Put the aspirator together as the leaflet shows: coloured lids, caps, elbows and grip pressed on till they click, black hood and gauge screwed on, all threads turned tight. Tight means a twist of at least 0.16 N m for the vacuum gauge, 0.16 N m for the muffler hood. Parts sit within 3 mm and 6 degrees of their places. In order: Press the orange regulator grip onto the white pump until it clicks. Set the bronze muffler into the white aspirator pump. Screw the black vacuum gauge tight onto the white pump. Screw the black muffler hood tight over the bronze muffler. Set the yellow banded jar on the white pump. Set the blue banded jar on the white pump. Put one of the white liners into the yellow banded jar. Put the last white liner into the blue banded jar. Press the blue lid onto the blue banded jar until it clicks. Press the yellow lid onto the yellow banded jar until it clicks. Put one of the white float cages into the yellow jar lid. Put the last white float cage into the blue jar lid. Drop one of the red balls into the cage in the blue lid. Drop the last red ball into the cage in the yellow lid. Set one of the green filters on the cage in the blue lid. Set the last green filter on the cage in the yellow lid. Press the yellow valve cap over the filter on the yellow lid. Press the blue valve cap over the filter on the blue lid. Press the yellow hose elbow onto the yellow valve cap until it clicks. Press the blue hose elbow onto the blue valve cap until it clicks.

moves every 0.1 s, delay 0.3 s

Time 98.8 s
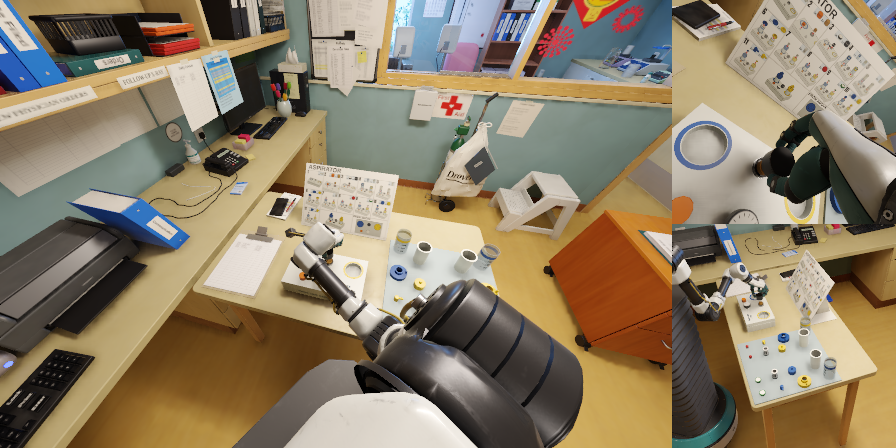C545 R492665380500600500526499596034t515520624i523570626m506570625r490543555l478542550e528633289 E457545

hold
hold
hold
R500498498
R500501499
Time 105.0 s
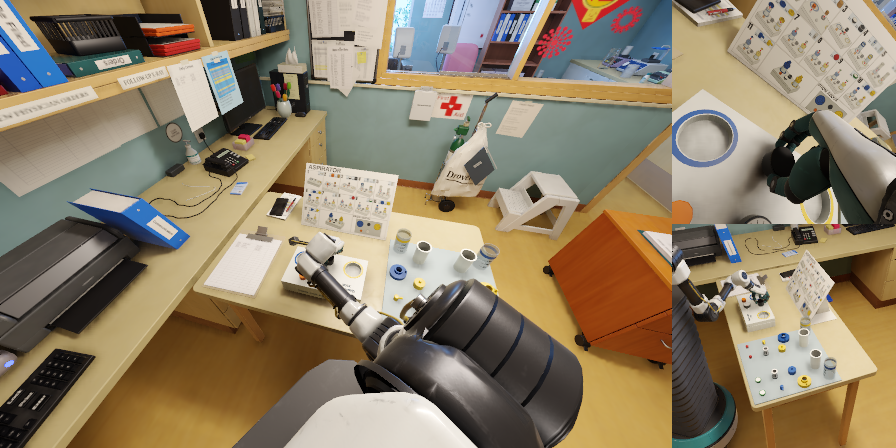C545 R493677381500600500527500596034t515520624i524569626m506570625r490543555l478542550e528633288 E457545

R499499499499545500500
R499499499500551500500t502517497i498491498
R499499499500554499500t502519496i498490497m500491497
R499499499500555500500t503521495i498489497m500490497
R499499499499550500500
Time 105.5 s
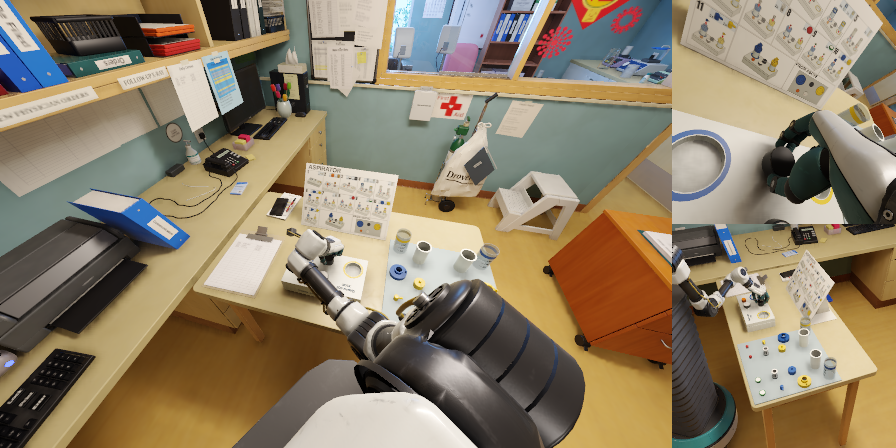C545 R493677381499600500563501577034t515521624i524569626m506570625r490543555l478542550e518631292 E457545

R499498499499533500500
R499498499499514500500
R499498498500503500500
hold
hold
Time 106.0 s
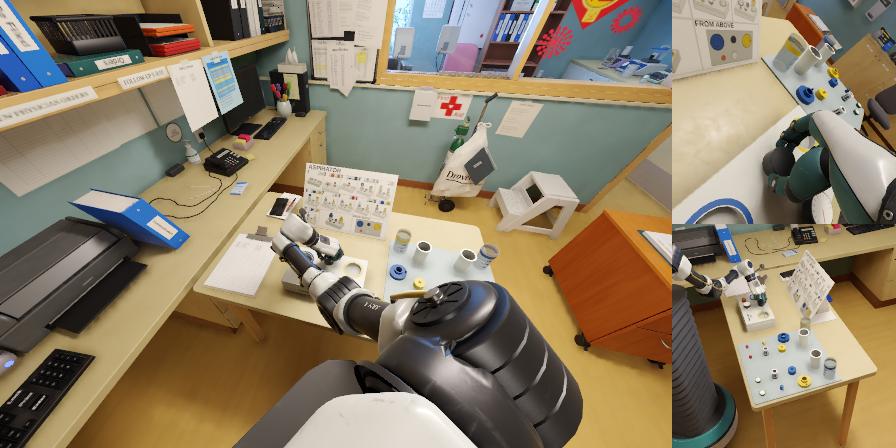C545 R493677381500600500600500505034t515521624i523569625m506571626r490543555l478542550e502619307 E457545

R499499499500499501500t501510498i499494498m500494498
R499499499500498501500t499500500i500499500m500499500
R499499499500496501500t500498500i500502500m500502500
R499498499500491500500t500496500i500504500m500504500
R499499499500474500500t500495500i500507500m500507500r500499502l500499501
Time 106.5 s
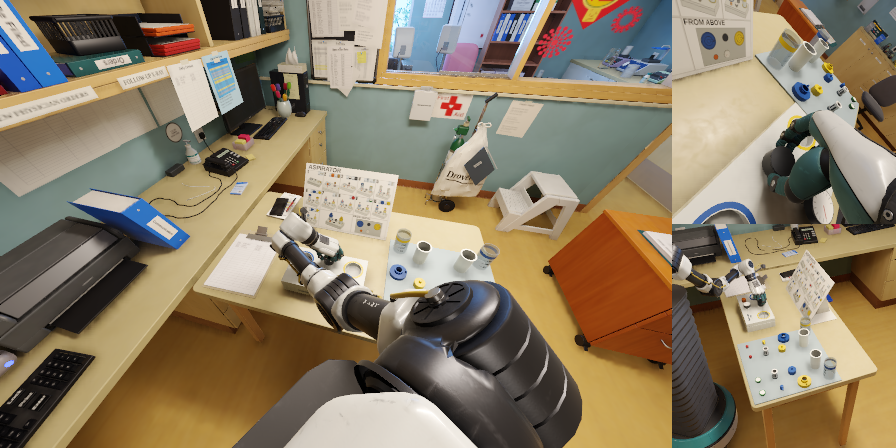C545 R493677381500600500600500503034t515521624i523570625m506571626r490543555l478542550e502619308 E457545

R499499499500457500500i500506500m500506499r501496504l501498505
R501499498500448500500t500499500i500503500r500499505l500499504
R501497498501445500500m500500499r500499503l501498504
R501498499501445500500m500499500r500501505l500499504
R500498499501445501500l501499504
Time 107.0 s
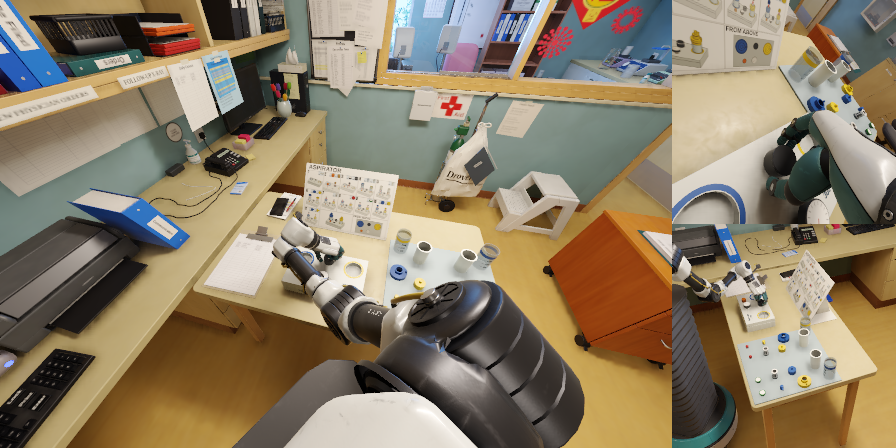C545 R493677381500600499594500535046t515516624i523577626m506578626r490542557l478541552e507625301 E457545

R500498499501445501500l501500504
R500498499501445501500r500500502l501500502
R500498499500445500500l500500501
R500498499500445500500r500499501
R500498499500446501500r500499501
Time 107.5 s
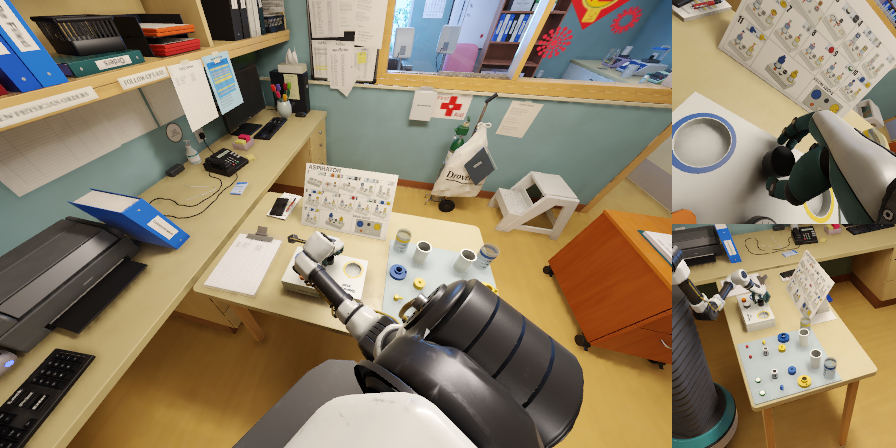C545 R493677381500600499525501597046t515516624i523578625m506578625r490541564l479539559e528633288 E457545

R500498499500448501500
R499498500500451501500
R499498500499453501500
R500498500499454501500
R500497500499454501500
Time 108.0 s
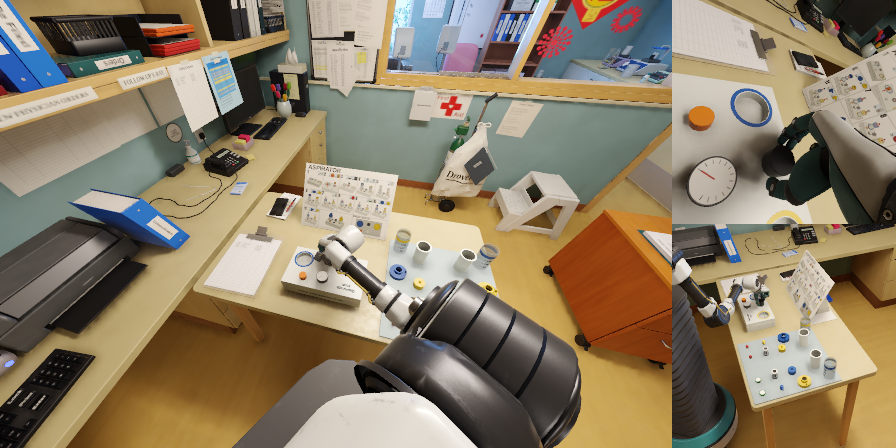C545 R493677381501600500437501578046t515516624i523578625m506578625r490540566l479539560e550627294 E457545

R500497500499452501500
R499498500499450501500
R500498500499449500500
R499497499499451500500
R499497498499454500500
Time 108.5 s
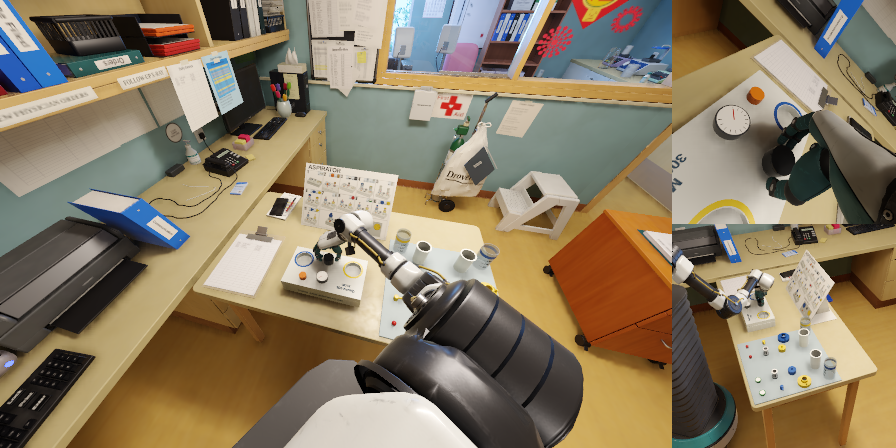C545 R493677381501600501400501507046t515516624i523578625m506578625r490540566l479539560e550619310 E457545

R499497497499465500500
R499496497499481500500
hold
hold
hold
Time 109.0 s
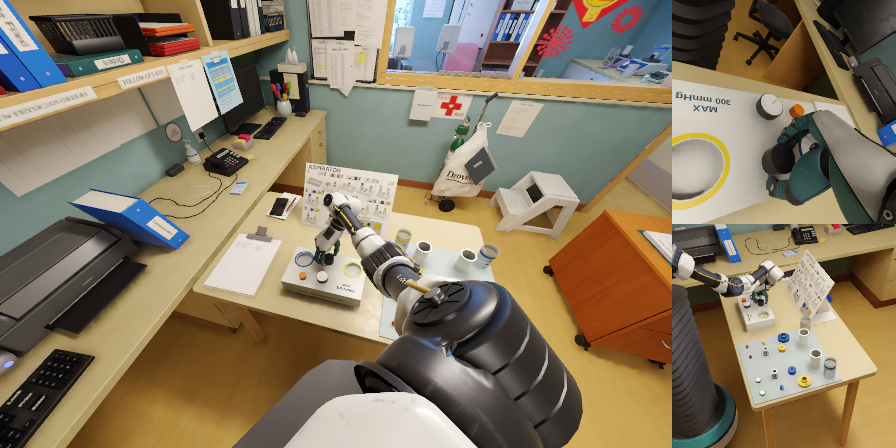C545 R493678381499600501425500434046t515516624i523578625m506578625r490540566l479539560e527610324 E457545

hold
hold
hold
R500497497
hold
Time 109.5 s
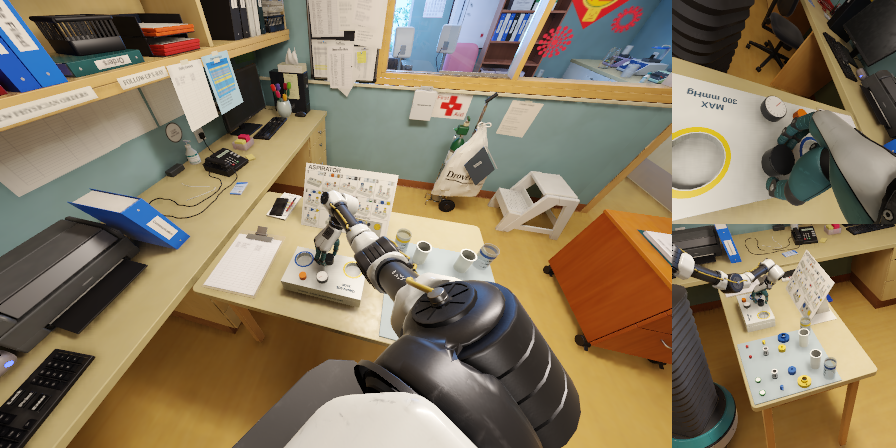C545 R493677381499600500429500430046t515516624i523578625m506578625r490540566l479539560e524608326 E457545

hold
hold
hold
R500498499500502500500t500505500i500495500m500495500
R500498498500503500500
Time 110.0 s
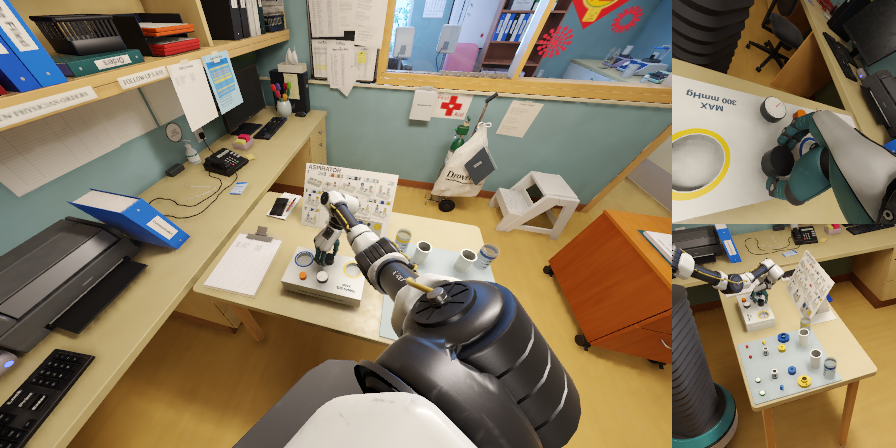C545 R493677380500600500428500430046t515516624i523578625m506578625r490540566l479539560e525609326 E457545

R500498498500505500500i500495500m500495500
R500498498500506500500t500499500i500495500m500495500
R500498498500512500500i500495500m500495500
R500498498500520500500i500499500m500495500
R501499499501534499500t501507499i500497499m500498499l500500499
